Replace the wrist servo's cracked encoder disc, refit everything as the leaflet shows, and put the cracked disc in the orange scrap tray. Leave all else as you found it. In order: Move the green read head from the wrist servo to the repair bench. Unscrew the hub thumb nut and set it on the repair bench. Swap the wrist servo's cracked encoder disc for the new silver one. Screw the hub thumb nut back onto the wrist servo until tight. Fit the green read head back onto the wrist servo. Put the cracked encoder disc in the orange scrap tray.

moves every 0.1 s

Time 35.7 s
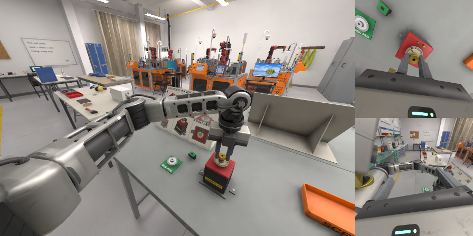C528 R548499263416507554551476582110e610565229 L538578324500600500598500480025e467535325

L500498499500445500500
L500497499500445500500
L500497500500445500500
L500497500500445500500
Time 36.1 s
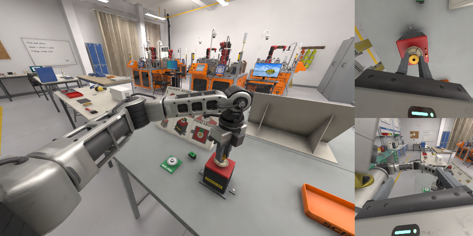C528 R548499263416507554551476582110e610565229 L538578324500600500582500557025e467535325

L500497500500445500500
L500497500500449500500
L500497500500468500500
L500497500500488500500
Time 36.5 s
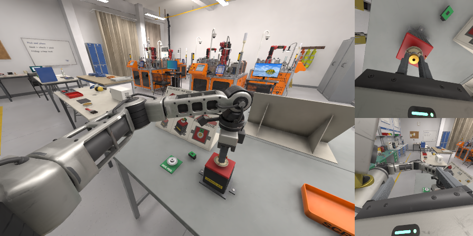C528 R548499263416507554551476582110e610565229 L538578324500600500537500593025e467535325

hold
hold
L500500500
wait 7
L500500500500500500510
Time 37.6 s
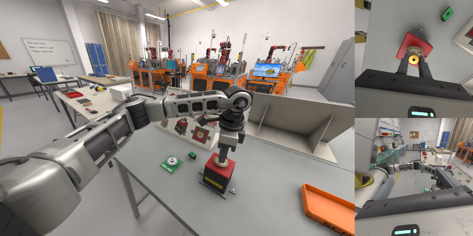C528 R548499263416507554551476582110e610565229 L538578324500600500536500593025e467535326

hold
hold
L500499500500514500500
L500498500500536500500
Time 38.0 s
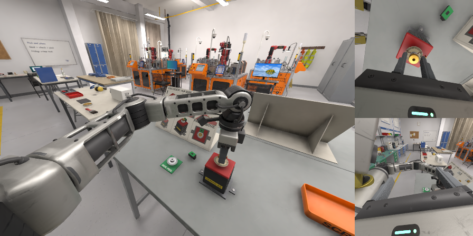C528 R548499263416507554551476582110e610565229 L538578324500600500543500590035e467535326

L500498500500550500500
L500499500500554500500
L500500500500555500500
L500500500500555500500
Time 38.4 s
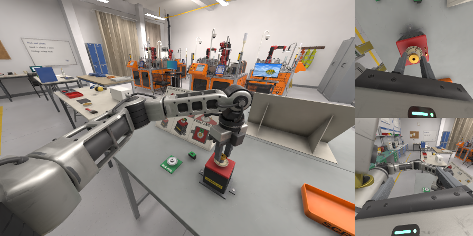C528 R548499263416507554551476582110e610565229 L538577324500600500594500535035e467534326

L500500500500555500500
L500500500500555500500
L500500500500554500500
L500500500500554500500
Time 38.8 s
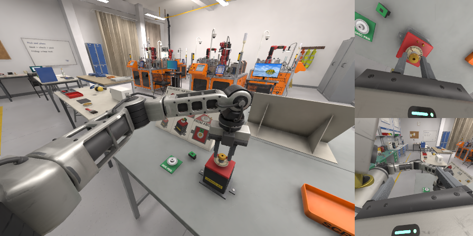C528 R548499263416507554551476582110e610565229 L538577324500600500590500456035e467534326

L500500500500555500500
L500500500500555500500
L500501500500555500500
L500501500500555500500
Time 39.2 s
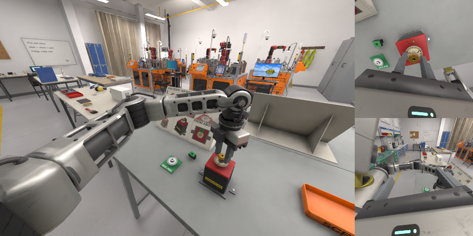C528 R548499263416507554551476582110e610565229 L538577324500600500530500405035e467534326

L500500500500555500500
L500500500500555500500
L500500500500555500500
L500500500500555500500
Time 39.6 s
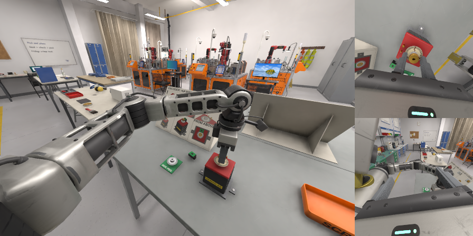C528 R548499263416507554551476582110e610565229 L538578324500600500451500413035e467534326

L500500500500555500500
L500500500500555500500
L500500500500555500500
L500500500500554500500
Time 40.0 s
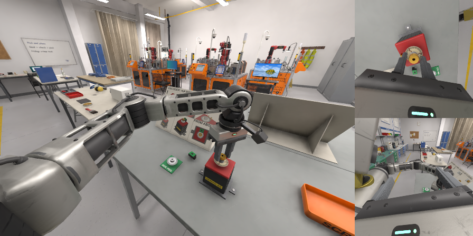C528 R548499263416507554551476582110e610565229 L538578324500600500403500476035e467534326

L500501500500554500500
L500501500500555500500
L499500500500555500500
L499500500500555500500
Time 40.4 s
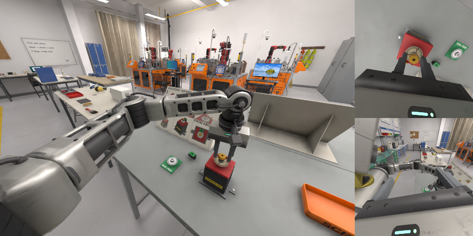C528 R548499263416507554551476582110e610565229 L538578324500600500415500553035e467534326

L500500500500555500500
L500500500500555501500
L500500500500541501500
L500500500500519500500
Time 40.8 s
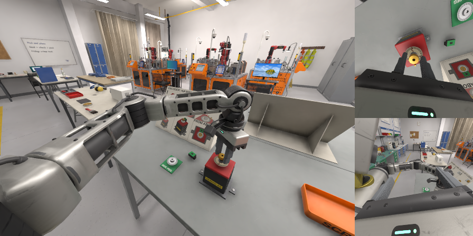C528 R548499263416507554551476582110e610565229 L538578324499600500473500596035e467534326

hold
L500500500500500500465
hold
hold
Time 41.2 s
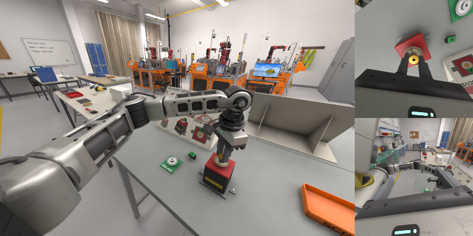C528 R548499263416507554551476582110e610565229 L538578324500600500477500597024e467534326

hold
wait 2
L500500500500477500500
L500500500500455500500
L500500500500446500500
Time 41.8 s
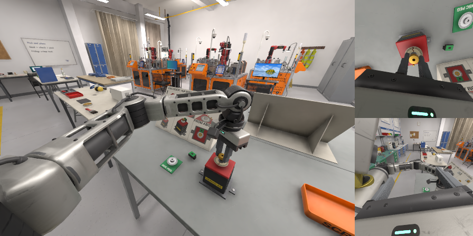C528 R548499263416507554551476582110e610565229 L538578324500600500456500590024e467534326

L500500500500445500500
L500500500500445500500
L500499500500445500500
L500499500500445500500
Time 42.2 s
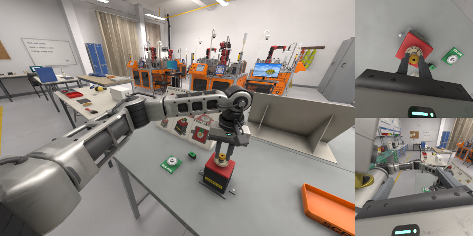C528 R548499263416507554551476582110e610565229 L538578323500600500402500521024e467534326

L500499500500445500500
L500499500500445500500
L499499500500445500500
L499499500500445500500
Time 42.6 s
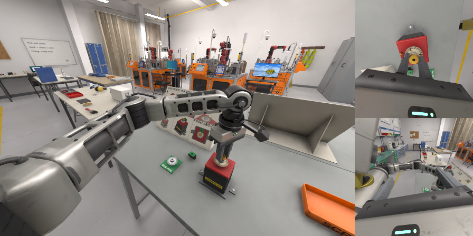C528 R548499263416507554551476582110e610565229 L538578323500600500418500443024e467534325

L499499500500445500500
L499499500500445500500
L499499500500445500500
L499498500500445500500
